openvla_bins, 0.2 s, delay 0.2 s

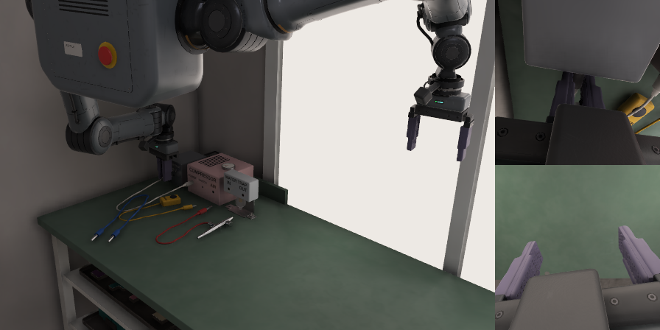R 396 -34 1194, -1 92 38, 82 22 -53, 94. L -269 36 1853, -1 92 38, 70 28 -65, 12. Base. Camera 784, 1 -92 -38

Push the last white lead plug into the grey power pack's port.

128 128 128 128 128 128 255 129 128 131 126 128 127 1 128 128 128
